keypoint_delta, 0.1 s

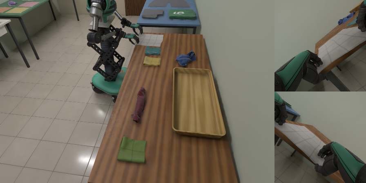R -45 892 1785, 47 89 -1, 88 -47 -3, 30, tips 15 25 124, 21 69 125, 4 70 126, -12 69 122, -28 72 109. L -5 895 2004, 44 89 -11, -86 46 22, 29, tips 15 -25 125, 21 -69 125, 4 -69 125, -13 -69 122, -28 -72 109. Base. Camera 1680, -2 66 75, 100 3 0

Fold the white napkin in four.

R490505501506498500512489500t500500500i500500500m500499500r500500500l500500500 L500500500496503501504499499t500500500i500500500m501500500r500500500l500500500 B500500500
